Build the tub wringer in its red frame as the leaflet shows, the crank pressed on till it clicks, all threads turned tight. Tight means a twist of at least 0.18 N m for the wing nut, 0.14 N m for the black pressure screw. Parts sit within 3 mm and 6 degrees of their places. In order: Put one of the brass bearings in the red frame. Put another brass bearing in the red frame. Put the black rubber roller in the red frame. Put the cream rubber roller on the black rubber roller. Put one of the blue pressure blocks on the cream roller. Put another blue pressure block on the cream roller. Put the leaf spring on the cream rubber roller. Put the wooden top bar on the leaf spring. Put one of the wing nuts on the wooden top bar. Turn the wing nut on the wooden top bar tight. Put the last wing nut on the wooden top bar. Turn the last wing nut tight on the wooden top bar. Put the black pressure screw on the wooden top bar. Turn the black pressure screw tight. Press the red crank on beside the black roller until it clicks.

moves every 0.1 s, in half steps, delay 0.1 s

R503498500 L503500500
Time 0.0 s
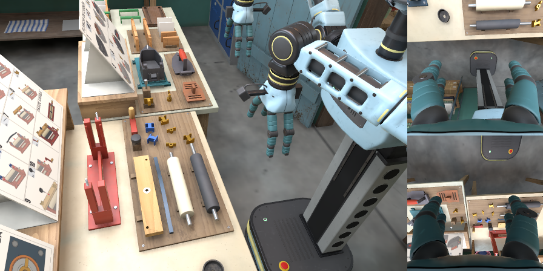C544 R538625497500600500523500403112t519434631i519566631m481566631r481434631e597569546 L547622387500600500477500597112t519566631i519434631m481434631r481566631e604580337

R503500500 L503498500
L503494500
Re497492500 L503490500e499492502
Re494488501 L503486500e500486500
Re493482502 L503480500e498480499
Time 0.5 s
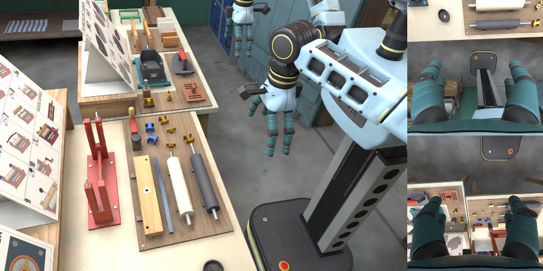C544 R538625497500600500523500403112t519434631i519566631m481566631r481434631e597568546 L548621387500600500477500597112t519566631i519434631m481434631r481566631e604579337

R503500500e493480502 L503476500e498476499
Re493476502 L503470500e499472502
Re493474502 L503468500e499468502
Re490470503 L503462500e499464502
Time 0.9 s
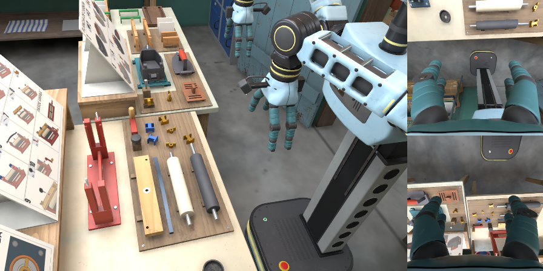C544 R538625497500600500523500403112t519434631i519566631m481566631r481434631e596565546 L548617387500600500477500597112t519566631i519434631m481434631r481566631e604576337

R503500500e490466503 L503458500e497460500
Re488462503 L503456500e497456500
Re488460503 L503454500e499452502
Re486458502 L503450500e499450502
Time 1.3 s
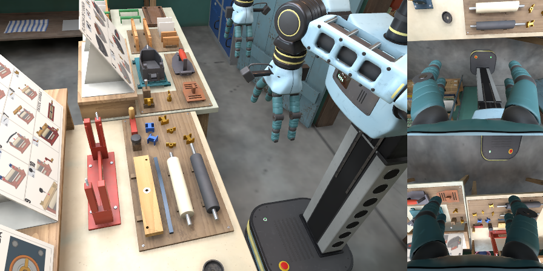C544 R538625497500600500523500403112t519434631i519566631m481566631r481434631e595559547 L548609387500600500477500597112t519566631i519434631m481434631r481566631e604569337

Re486458502 L503446500e499450502
Re484458501 L503444500e499450502
Re484458498 L503444500e499450502
Re484458498 L503444500e499450502
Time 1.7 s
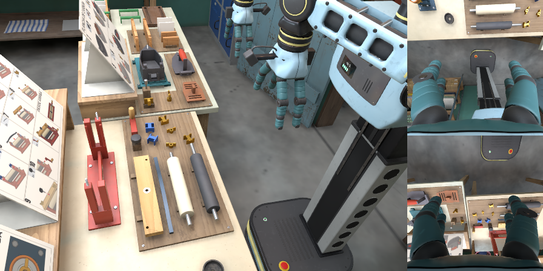C544 R538625497501600500523500403112t519434631i519566631m481566631r481434631e592552547 L548600388500600500477500597112t519566631i519434631m481434631r481566631e604560337

Re482458497 L503444500e499450502
Re482458497 L503446500e499450502
Re481458496 L503448500e499450502
Re481458496 L503450500e499450502
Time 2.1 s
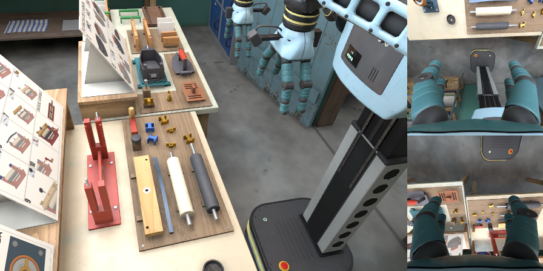C544 R538625497501600500523500403112t519434631i519566631m481566631r481434631e590545547 L548590388500600500477500597112t519566631i519434631m481434631r481566631e604551338

Re479458495 L503450500e497452500
Re478458493 L503450500e497452500
Re478458493 L503452500e498452499
Re476458492 L503454500e498452499
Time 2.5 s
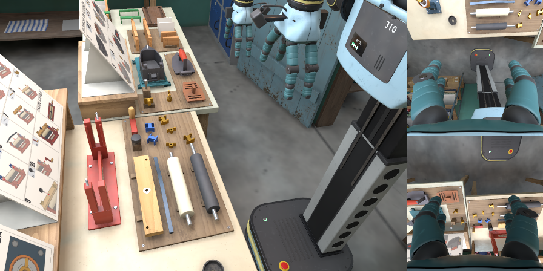C544 R538625497500600500523500403112t519434631i519566631m481566631r481434631e585535546 L547581388500600500477500597112t519566631i519434631m481434631r481566631e604540338

Re474458491 L503458500e498452499
Re474460491 L503460500e498454499
R503496500e479466492 L504464498e498460499
Re482474494 L504468498e498466499
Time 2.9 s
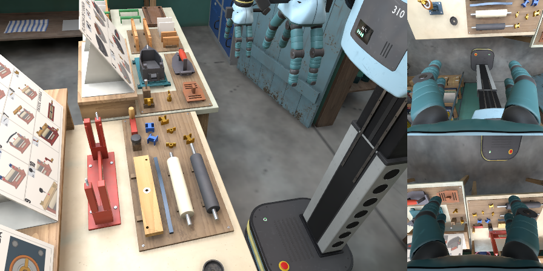C544 R538625497500600500523500403112t519434631i519566631m481566631r481434631e582530545 L547574388500600500477500597112t519566631i519434631m481434631r481566631e604534338

Re486480495 L504472498e499474502
Re488484496 L503476500e499478502
L503482500e499484502
L503488500e497490500
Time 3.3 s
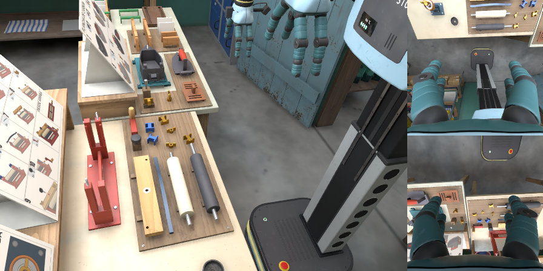C544 R538625497500600500523500403112t519434631i519566631m481566631r481434631e579526544 L548570387500600500477500597112t519566631i519434631m481434631r481566631e604529337

Le497494500
L503496500
hold
hold
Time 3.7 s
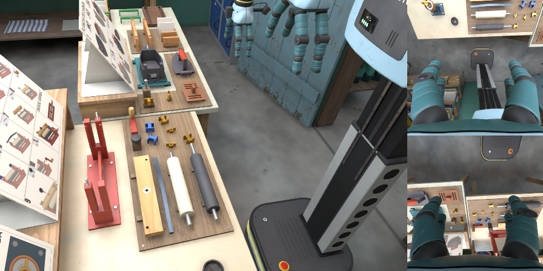C544 R538625497500600500523500403112t519434631i519566631m481566631r481434631e578525544 L547569388500600500477500597112t519566631i519434631m481434631r481566631e604527337

hold
B503501500
B509504500
B517508500
B525511500
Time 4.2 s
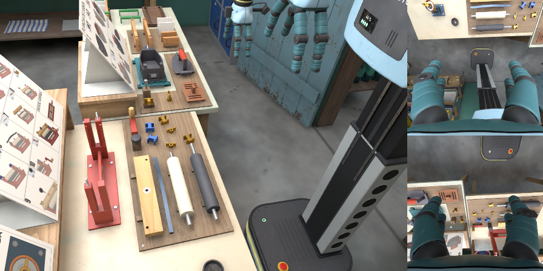C544 R536625495500600500523500403112t519434631i519566631m481566631r481434631e575525541 L545568386500600500477500597112t519566631i519434631m481434631r481566631e601527335

B533514500
B539516500
B544519500
B548521500
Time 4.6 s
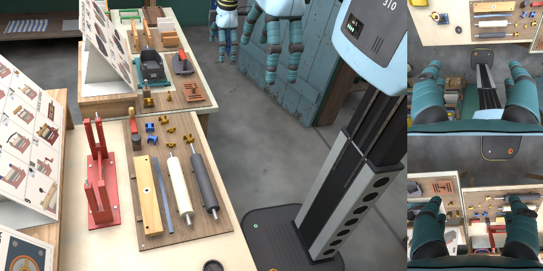C544 R523625485500600500523500403112t519434631i519566631m481566631r481434631e565525534 L532569376500600500477500597112t519566631i519434631m481434631r481566631e591527328

B551522500
B553523500
B554523500
B554523500
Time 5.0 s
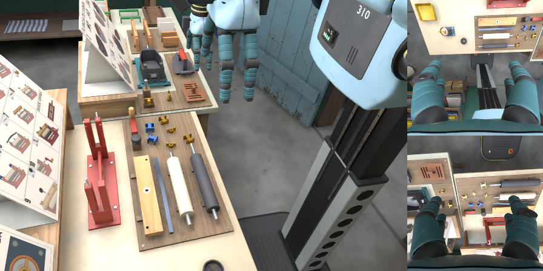C544 R503625471500600500523500403112t519434631i519566631m481566631r481434631e546525520 L513569362500600500477500597112t519566631i519434631m481434631r481566631e572527314

B553522500
B550521500
B545520500
B540518500
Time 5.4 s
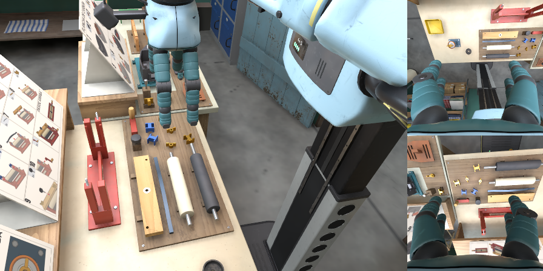C544 R481625455501600500523500403112t519434631i519566631m481566631r481434631e522524502 L491569346500600500477500597112t519566631i519434631m481434631r481566631e548527296

B534515500
B528511500
B520508500
B512505500
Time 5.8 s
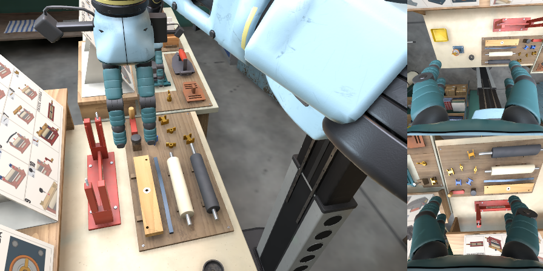C544 R471625447500600500523500403112t519434631i519566631m481566631r481434631e513524496 L481569338500600500477500597112t519566631i519434631m481434631r481566631e539527289

hold
hold
hold
hold
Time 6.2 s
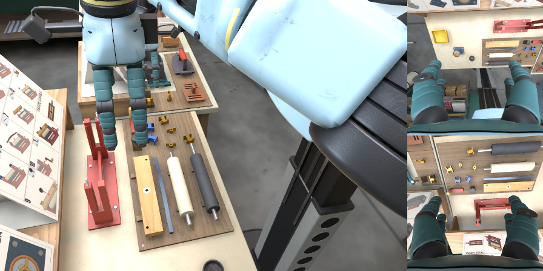C544 R471625447500600500523500403112t519434631i519566631m481566631r481434631e511524494 L480568338500600500477500597112t519566631i519434631m481434631r481566631e536527287

hold
hold
hold
hold
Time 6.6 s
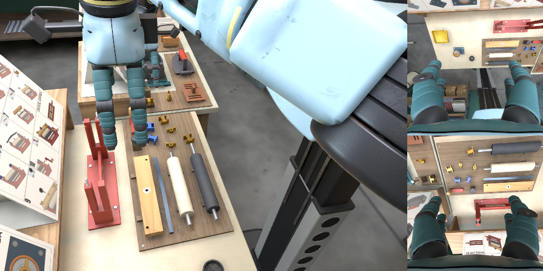C544 R470625447500600500523500403112t519434631i519566631m481566631r481434631e510525494 L479569338500600500477500597112t519566631i519434631m481434631r481566631e536527288

hold
hold
R504500498498498499500
R505500489492496497500e499502502
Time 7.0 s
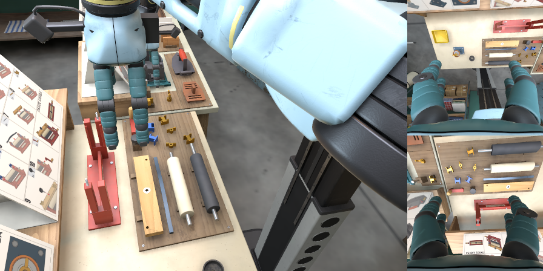C544 R470625447500600500523500403112t519434631i519566631m481566631r481434631e510525494 L480569338500600500477500597112t519566631i519434631m481434631r481566631e536527287

R511500478484492495500e502502504
R516498467473490493500e507504508
R519496457465486494500e509506512
R515490446455484497500e511510515
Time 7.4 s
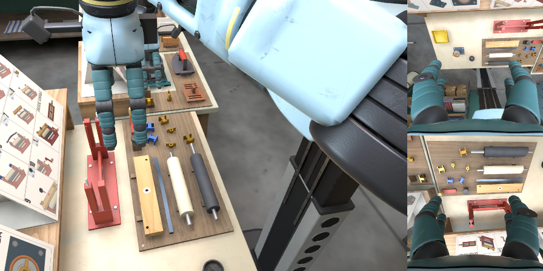C544 R472625442504599489527488404112t519434631i519566631m481566631r481434631e511525494 L479569338500600500477500597112t519566631i519434631m481434631r481566631e536527287

R508484439446482502500e511512518
R494476434440484511500e515514521
R477466433436488523500e517516525
R458460442436496533500e518520526
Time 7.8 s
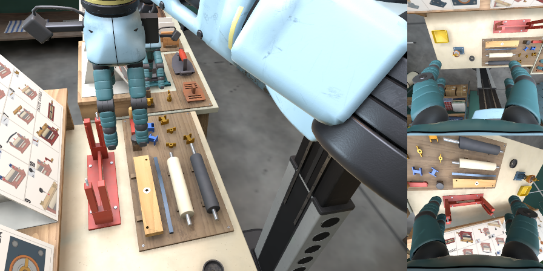C544 R472622431504591459537460416112t519434631i519566631m481566631r481434631e513526497 L480569338500600500477500597112t519566631i519434631m481434631r481566631e536527287

R439454458442504545500e521522528
R420456481453514554500e521524528
R407462508466524560500e521526528
R402478539483532560500e521528528
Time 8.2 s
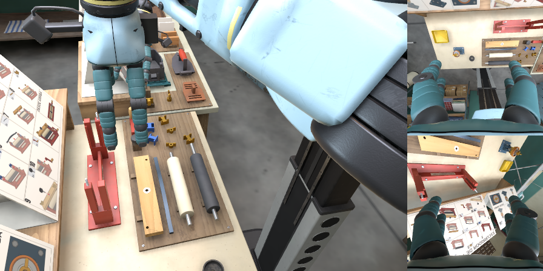C544 R460614423481571432549447431112t519434631i519566631m481566631r481434631e517529501 L479569338500600500477500597112t519566631i519434631m481434631r481566631e536527287

R406498570502540554500e521534528
R423522595521542543500e521532525
R447546610537540527500e519532524
R476566617546534512500e516530519
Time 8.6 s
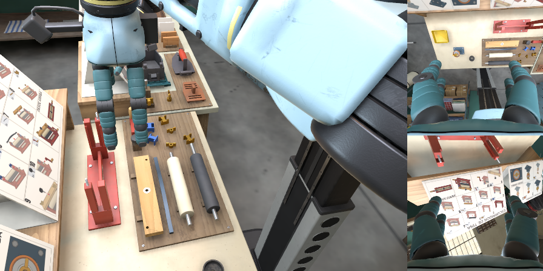C544 R442616439444562445545466417112t519434631i519566631m481566631r481434631e522536507 L479569338500600500477500597112t519566631i519434631m481434631r481566631e536527287

R510584614553524492500e514530518
R539594608555514479500e514532518
R564600612556506464500e514532518
R587602621556502454500e518528516
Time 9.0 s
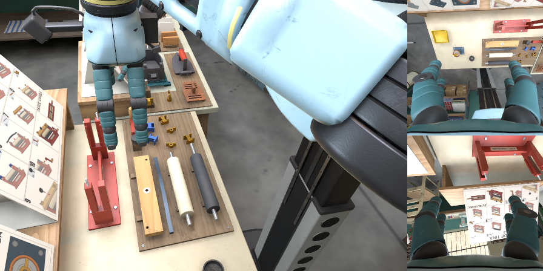C544 R445629457443577470534488407112t519434631i519566631m481566631r481434631e524539509 L479569338500600500477500597112t519566631i519434631m481434631r481566631e536527287

R603596623553496445500e518526516
R615584610545490442500e518526513
R615568587533486442500e516524512
R607552561522484447500e510524510
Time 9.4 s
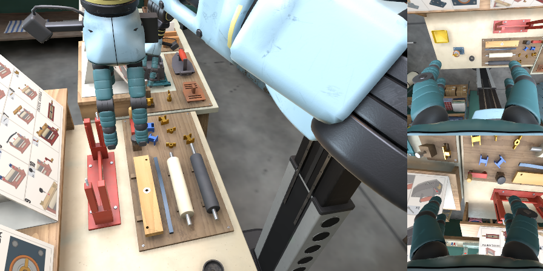C544 R462646478471595494536505407112t519434631i519566631m481566631r481434631e527543512 L479569338500600500477500597112t519566631i519434631m481434631r481566631e536527287

R591536542513486455500e507520508
R570522527507488463500e505516506
R548514516503492475500e502514504
R527506507e499510502
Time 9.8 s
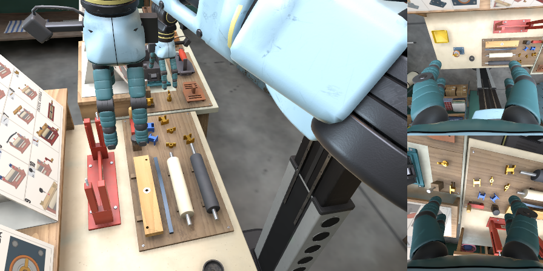C544 R479653485498600499545500411112t519434631i519566631m481566631r481434631e529546513 L479569338500600500477500597112t519566631i519434631m481434631r481566631e536527287

Re503506502
hold
hold
hold
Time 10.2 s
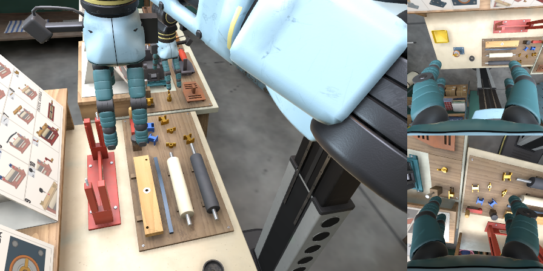C544 R480653486500600500546500411112t519434631i519566631m481566631r481434631e530547514 L479569338500600500477500597112t519566631i519434631m481434631r481566631e536527287

hold
hold
R504498498
hold
R505496496
R504498498
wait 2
R503492500t500509500i500491500m500491500r500509500 L508498496
R503490500t500512500i500488500m500488500r500512500 L516496492
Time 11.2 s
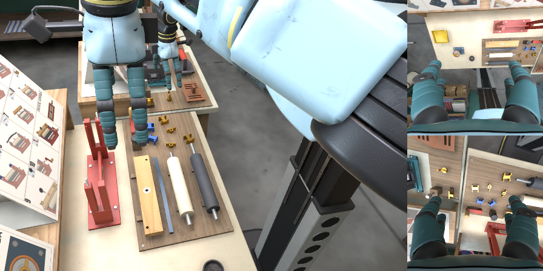C544 R480653485500600500546500411112t519434631i519566631m481566631r481434631e530546513 L479569338500600500477500597112t519566631i519434631m481434631r481566631e536527287

R504502498t500511500i500489500m500489500r500511500 L529492484
R502522497t500511499i500489499m500489499r500511499 L542488476
R504546498t500511500i500489500m500489500r500511500 L555482469
R503562500t500511500i500489500m500489500r500511500 L566480464
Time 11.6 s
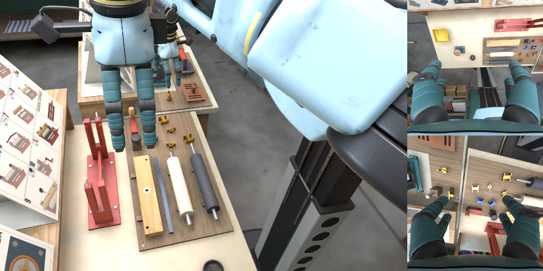C544 R480654485500600500546500411090t519447631i519554631m481554631r481446631e529547514 L483568336500600500477500597112t519566631i519434631m481434631r481566631e539528285

R503572500t500512500i500488500m500488500r500512500 L576476457
R502576497t500512500i500489500m500489500r500511500 L583474454
R502578497t500512500i500489500m500489500r500511500 L591472450
R502578497t500510500i500488500m500488500r500512500 L595472448e573520465
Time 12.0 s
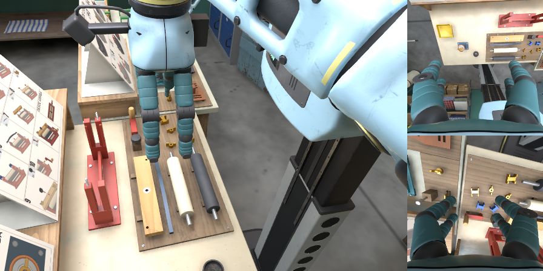C544 R480668485501600499546499411060t519463631i519539631m481539631r481461631e527561515 L497563328499600500477499597112t519566631i519434631m481434631r481566631e552531276

R503576500t500505500i500495500m500495500r500505500 L595472448
R503576500t500503500i500495500m500495500r500505500 L591472450
R503574500t500504499i500494499m500494499r500506499 L586474454
R503570500t500512497i500482496m500482496r500518496 L578478458e561524485
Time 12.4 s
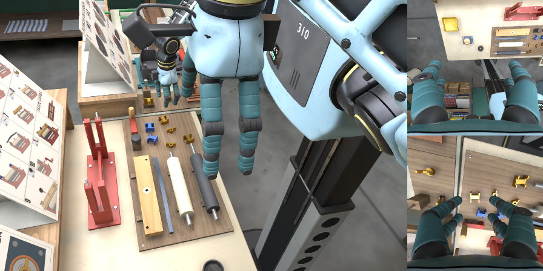C544 R480682485500600499546499411045t519470631i519532631m481532631r481468631e526574513 L513558319499600500477499597112t519566631i519434631m481434631r481566631e565536270

R503554500t500505499i500493499m500493499r500507499 L566480464e564508495
R503538500t500497501i500502501m500502501r500498501 L556484471e563494502
R501520498 L543486479e552488506
Ri500506501m500506501r500494501 L529492487e536492504
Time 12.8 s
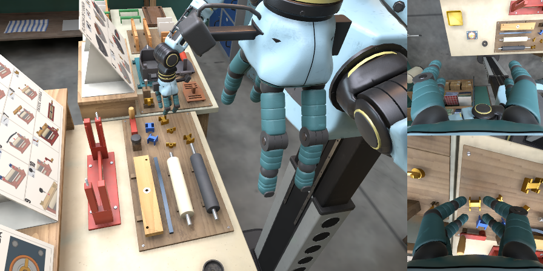C544 R480690485500600500546499411030t519477630i519522630m481522630r481478630e526580512 L523555313499600500477499597112t519566631i519434631m481434631r481566631e574537270

R500502500 L516496492e519494504
hold
hold
L503498500
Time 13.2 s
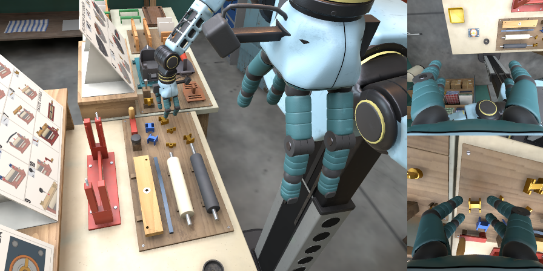C544 R480692485500600500546500411041t519471631i519528631m481528631r481472631e526581511 L526555312500600500477500597112t519566631i519434631m481434631r481566631e579536270

hold
hold
hold
hold
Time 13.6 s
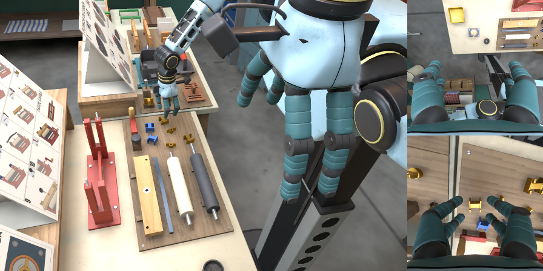C544 R480692485500600500546500411041t519471631i519528631m481528631r481472631e526581511 L526554312500600500477500597112t519566631i519434631m481434631r481566631e579536270

L504500501
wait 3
R503508500 L504498498
R504518501
R504532501500498500500
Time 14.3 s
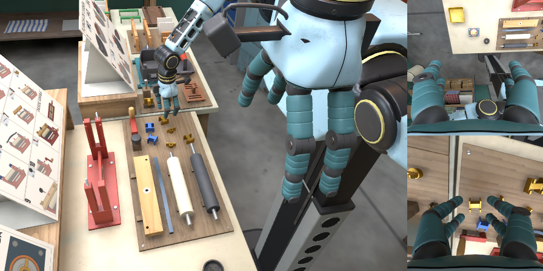C544 R480692485500600500546500411041t519471631i519528631m481528631r481472631e526582511 L526554312500600500477500597112t519566631i519434631m481434631r481566631e579536270

R504540501
R504542501
R504538501
R503528500
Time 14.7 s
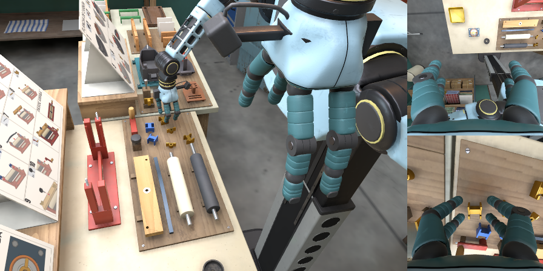C544 R480698485500600500547500412041t519471631i519528631m481528631r481472631e526587509 L526554312500600500477500597112t519566631i519434631m481434631r481566631e579536270

R503518500502500501500
R502510501
hold
hold
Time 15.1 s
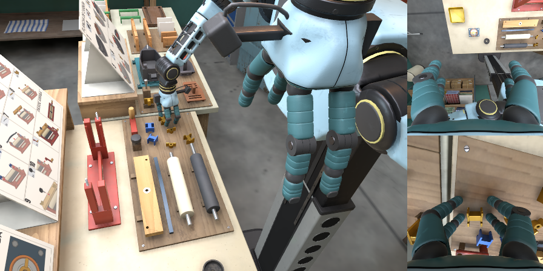C544 R481703486500600500547500412041t519471631i519528631m481528631r481472631e526590508 L526554312500600500477500597112t519566631i519434631m481434631r481566631e579536270

R501500498
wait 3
Rt500505500i500495500m500495500r500505500
hold
Rt500505500i500495500m500495500r500505500
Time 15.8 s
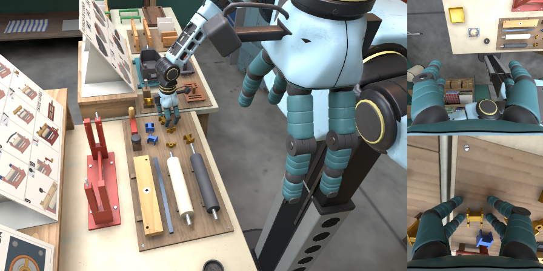C544 R481703486500600500547500412040t519472631i519528631m481528631r481472631e526590508 L526554312500600500477500597112t519566631i519434631m481434631r481566631e579536270

Rt500506500i500495500m500495500r500505500
Rt500505500i500495500m500495500r500505500
Rt500501500i500499500m500499500r500501500
Rt500508497i500486496m500486496r500514496
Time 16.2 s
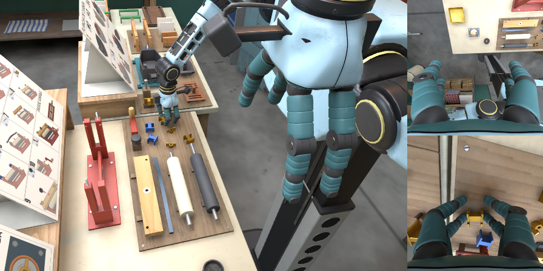C544 R481703486500600500547500412026t519479631i519522631m481522631r481478631e526590508 L526554312500600500477500597112t519566631i519434631m481434631r481566631e579536270

Rt500518492i500473487m500472487r500528487
R503494500t500524489i500466481m500464480r500537480
R503486500t500515493i500478487m500468483r500533483
R501470498t500489505i500515507m500499501r500502501
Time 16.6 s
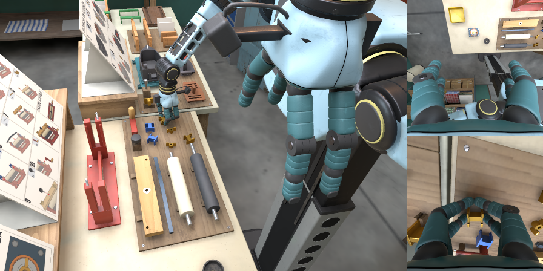C544 R481703485500600500547500412000t519492626i519503624m481520631r481480631e526590508 L526554312500600500477500597112t519566631i519434631m481434631r481566631e579536270

R500454497t500488505i500517507m500499501
R492436491500502500500m500498501
R483418480500506500500i500509503r500504500
R467406464500508500500m500495499r500505499 L503500500
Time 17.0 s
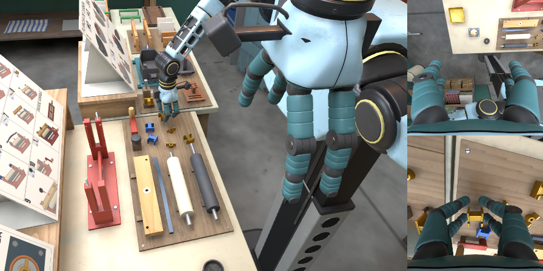C544 R480696485500600500546500411017t519482631i519516630m481522632r481479632e526585510 L526554312500600500477500597112t519566631i519434631m481434631r481566631e579536270

R454400448500508500500
R443400436498508499500t500501500m500494498r500506498
R436402425498508499500
R430406419498510499500m500493498r500506498
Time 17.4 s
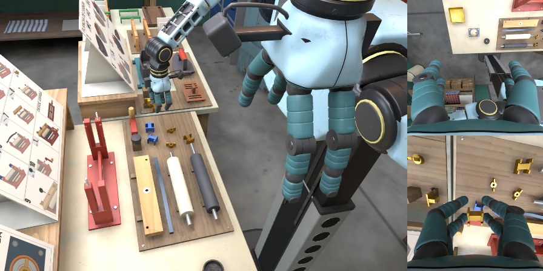C544 R471677476500600500541501409022t519481631i519519631m481521632r481479632e523579511 L526554312500600500477500597112t519566631i519434631m481434631r481566631e579536270

R424412414500510500500r500507498
R421418412500510500500m500493498r500507497
R418424410500510500500m500492497
R417430407500510500500r500508497
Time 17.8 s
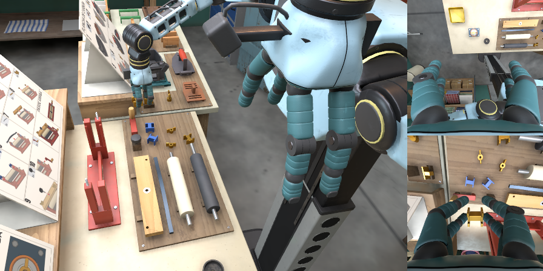C544 R458662461500600500536500407021t519482631i519519631m481521632r481479632e515588504 L526554312500600500477500597112t519566631i519434631m481434631r481566631e579536270

R416436406499508502500m500491497
R417444407499508502500r500509497
R419458411499508502500m500491497
R430476423502508501500m500490497r500510497
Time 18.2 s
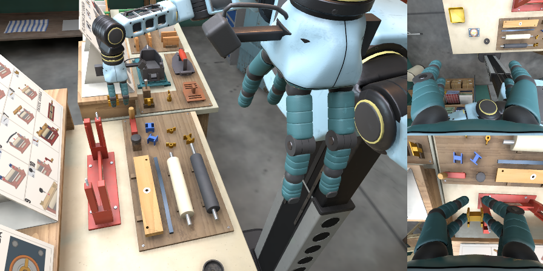C544 R444652447501600500531500405021t519482631i519519631m481521631r481479631e505594493 L526554312500600500477500597112t519566631i519434631m481434631r481566631e579536270

R447498441
R464520464500504503500r500510497
R483536483m500489497r500511497
R494542495
